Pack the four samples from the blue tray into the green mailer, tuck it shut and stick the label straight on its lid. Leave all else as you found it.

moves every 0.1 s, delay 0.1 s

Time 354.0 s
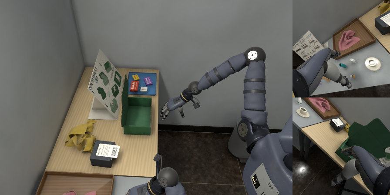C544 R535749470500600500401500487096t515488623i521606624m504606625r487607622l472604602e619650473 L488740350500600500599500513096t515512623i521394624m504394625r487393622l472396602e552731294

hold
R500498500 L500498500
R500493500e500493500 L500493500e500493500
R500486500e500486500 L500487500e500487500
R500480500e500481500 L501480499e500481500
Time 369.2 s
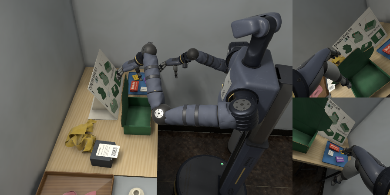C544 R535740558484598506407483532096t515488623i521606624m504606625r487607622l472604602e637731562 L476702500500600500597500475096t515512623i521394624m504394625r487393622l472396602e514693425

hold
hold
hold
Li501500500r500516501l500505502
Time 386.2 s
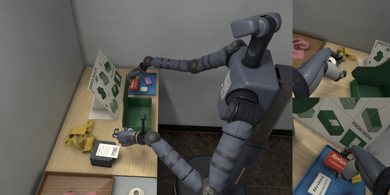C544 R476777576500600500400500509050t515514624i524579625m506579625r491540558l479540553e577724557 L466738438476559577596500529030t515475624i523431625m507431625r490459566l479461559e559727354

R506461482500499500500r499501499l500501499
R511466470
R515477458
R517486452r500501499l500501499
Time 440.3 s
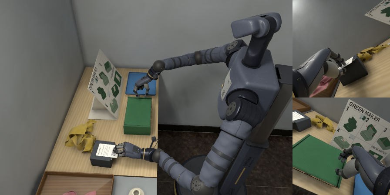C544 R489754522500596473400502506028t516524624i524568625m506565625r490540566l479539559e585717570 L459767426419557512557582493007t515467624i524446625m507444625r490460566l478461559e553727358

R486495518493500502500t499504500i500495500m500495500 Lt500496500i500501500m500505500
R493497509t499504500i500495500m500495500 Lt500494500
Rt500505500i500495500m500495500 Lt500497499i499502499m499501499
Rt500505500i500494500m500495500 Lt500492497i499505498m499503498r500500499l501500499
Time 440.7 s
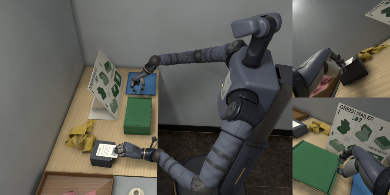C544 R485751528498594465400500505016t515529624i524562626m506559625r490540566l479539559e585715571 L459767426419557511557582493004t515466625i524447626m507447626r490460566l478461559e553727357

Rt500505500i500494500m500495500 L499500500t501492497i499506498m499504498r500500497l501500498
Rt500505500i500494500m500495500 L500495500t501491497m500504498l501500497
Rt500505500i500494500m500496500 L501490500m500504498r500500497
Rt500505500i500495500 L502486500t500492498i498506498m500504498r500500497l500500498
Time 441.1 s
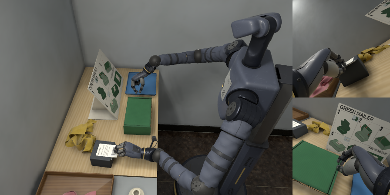C544 R484751528498594465400500505004t515535624i524555626m506552626r490540566l479539559e585715571 L459765426419557511557582493000t515462624i524448625m506448625r490460563l479461557e553726357

Rt500505500 L504483500i498507497r500500497l500500498
Rt500505500 L505479499t501492497m499504498r500500497l501499498
Rt500501499i500498499m500499499 L504474499t501491497i498506498m499505498r500499497l501499498
Rt500505498i499497498m500497498r500500499 L504471500l500499498e498487488
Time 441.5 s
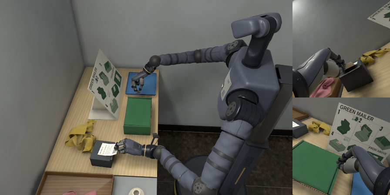C544 R485751527498594465400500505000t515540625i524551626m506551626r490540566l479539559e585715571 L460758425419557512557582493000t515461623i524450625m506449624r490460560l479460554e553724354

Rt501510497i498495498m500495498r500500497l500500498 L504471501r500499498l500500498
Rt501509497l501500497 L505471503t501490497r500499498l500499498
Rt500503499i500498499m500499499r500500497 L507473509
Ri500498499m499499499r500500497l501501498 L511479522
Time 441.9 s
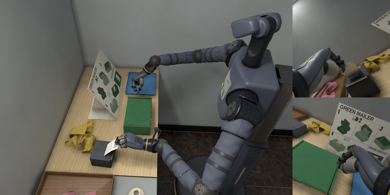C544 R484752527498594465400500505000t515542624i523550625m507550625r490540563l479539557e585715571 L462745426419557511557582493000t515461624i523450625m506449625r490459557l478459552e553719350

Rr500501498l500501498 L514487536500499500500i499507498r500499499e492514520
L516494545e491521531
L517498549500498500500e493525537
L518500550e495525542
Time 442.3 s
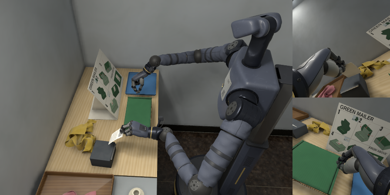C544 R484752527498594465400500505000t515541624i524550625m506550625r491541560l479540555e585715571 L468741442419558511557582493000t515461624i524451625m506449625r490458556l478459551e550724357

L518500550500499500500e496523544
L517500549500499500500e497521545
L517500549500499500500e498519547
L517500549500498500500e500515548
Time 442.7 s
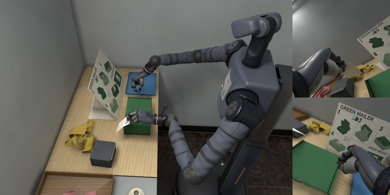C544 R485752527498594465400500505000t515541624i524550625m506550625r491541560l479540555e585715571 L476741463419558509557582495000t515461624i524451625m506449625r490458556l478459551e549734375

L518500550e501512550
L518500550500499500500e503509550
L518500549500499500500e504507550
L517499548500499500500e505503549
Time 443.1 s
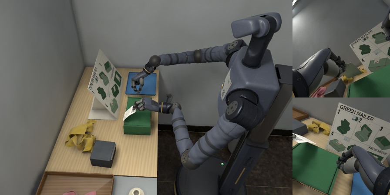C544 R484751528498594465400500505000t515541624i524550625m506550625r491541560l479540555e585715571 L484741484419558507557582496000t515461624i524451625m506449625r490458556l478459551e549740396

L516500546500499500500e506501547
L513500537e506499538
L510500525e505498526
L505499512500500500500e502498513
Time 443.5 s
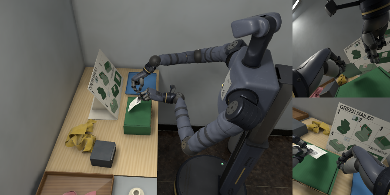C544 R485752528498594465400500505000t515541624i524550625m506550625r491541560l479540555e585715571 L490741501418557505557582497000t515461624i524451625m506449625r490458556l478459551e552740416

hold
Li497507497r499499499
hold
R500500500 L500501500501499500500
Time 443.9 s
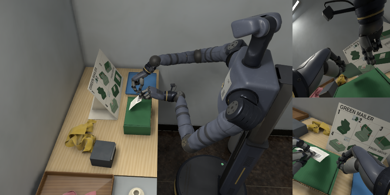C544 R484752527498594465400500505000t515541624i524550625m506550625r491541560l479540555e585715571 L491741503418557505557582497000t514461624i523452625m506449625r490458556l478458551e552740419

L500507501504497500500e498498506
L500513501506495500500e495496509
L501514501506495500500e493494509
L504514501504496499500e493495506
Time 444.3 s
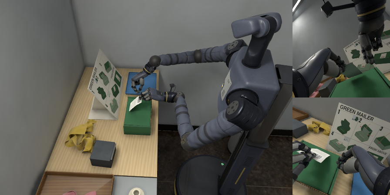C544 R484752527498594465400500505000t515541624i524550625m506550625r491541560l479540555e585715571 L491744503418557505557582504000t514461624i523451625m506449625r489457556l478458551e552739421

L506513500e493495503
R500500498 L507513499e493495501
R496501492 L507513499e492495500
R492504484 L507513499e493496501
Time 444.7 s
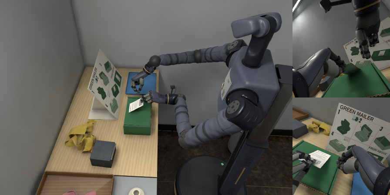C544 R484752527498594465400500505000t515541624i524550625m506550625r491541560l479540555e585715571 L493750503418557504558581508000t514461624i523451625m506449625r489457556l478458551e549737422

R489505479 L507514499e499499501
R488505476 L507514499
R489506474 L507514500
R489506475 L506513500
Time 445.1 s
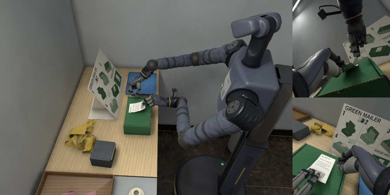C544 R479754518499594465400500505000t515541624i524550625m506550625r491541560l479540555e579717566 L496756503418558504558581508000t514461624i523451625m506449625r489457556l478458551e548736423

R489508476 L505513500
R490510477 L504513500
R493514479 L502508500
R496515483501501501500e495505489
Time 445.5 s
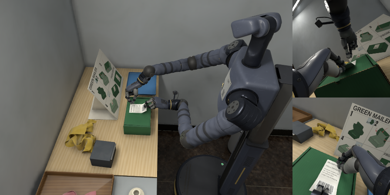C544 R475758508499594465400501505000t515541624i524550625m506550625r491541560l479540555e573719559 L498761503418558504558581508000t514461624i523451625m506449625r489457556l478458551e551738424

R499514490
R500511495
R500510499
R501510500
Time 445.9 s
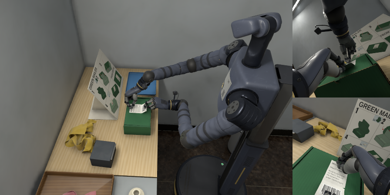C544 R474763504497594466400499506000t515541624i524550625m506549624r491541560l479540555e572721555 L498761503418558504558581508000t514462624i523452625m506449625r489457556l478458551e551738424

R502509501500500499500
hold
hold
L500499500t500493498i499505498m500503499
L500498500t500497499i500502499m500501499
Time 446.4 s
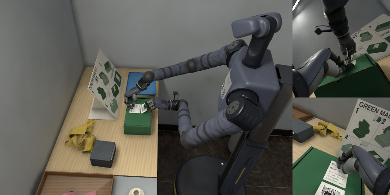C544 R474763504497594466400499506000t515541624i524550625m506548623r491541560l479540555e572722555 L498761503418558504558581508000t514462624i523452625m506449625r489457556l478458551e551738424

L500497500t500501500i500499500m500499500
L500497500t500502500i500498500m500498500
L500497500t500503500i500496500m500496500
L500497501t500503499i500495500m500495500
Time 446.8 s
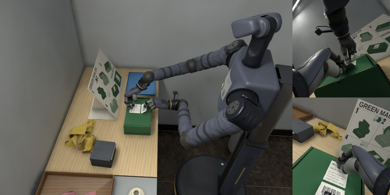C544 R474763504497594466400499506000t515541624i524550625m506548623r491541560l479540555e572722555 L498761503418558504558581508001t515465625i523450625m506448625r489457556l478458551e551738423

Lt500511499i500485501m500487500r500502504l500501502
L500498501t501514499i500483501m500486501r500501504l501502505
L500497501t501513499i500487500r500502507l500501504
L500497501t501509499
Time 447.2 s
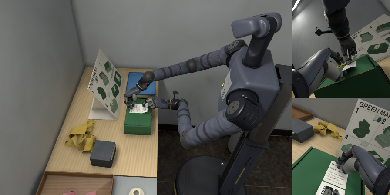C544 R474763504497594466400499506000t515540624i524550625m506547622r491541560l479540555e572722555 L498760503418558504558581508029t514478624i523434626m506434625r490459560l478460555e551738423

R502508501 L500498501t501505500m500498500r500501505l500500502
Rt501504499 L501498501r500500502
Rt500506498i499498499m500501502 L503499501t502501500r500500502
Rt501511497i498495499m500499501r499501499 L505500501t502500500l500500502
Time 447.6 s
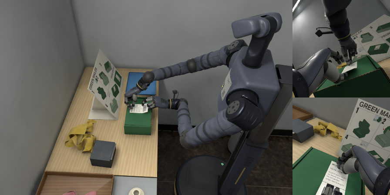C544 R474763504497594466400499506000t515540624i524550625m506547622r491541560l479540555e572722555 L497759503418557504558581508037t515483624i523431625m506431625r490460565l478460557e550738423

Rt501513495i498494498m500498500r499501498l500501498 L508500501t501499500
Rr500501497 L509500501t501498501l501500501
Rl500501498 L509500501t500497501l501500501
Rr500501498l500501498 L509500501t499497500
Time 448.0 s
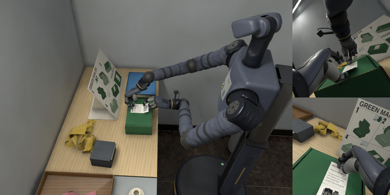C544 R474763504497594466400499506000t516541624i523549625m506545621r490542558l478541553e572722555 L500759503418557504557582508036t516481624i523431625m506431625r490460566l478460559e551738423

L509500501l500501501
Rr499501499 L508500500t499498500
Lt499497500
hold
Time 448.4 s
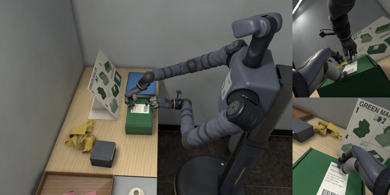C544 R474763504497594466400499506000t516542624i523549625m506545621r490543557l478542551e572722555 L503759503418557504558581508033t515478624i523431625m506431625r490460566l478461560e552739423

Rr500500499
Lt500499500
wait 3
L498501501
hold
hold
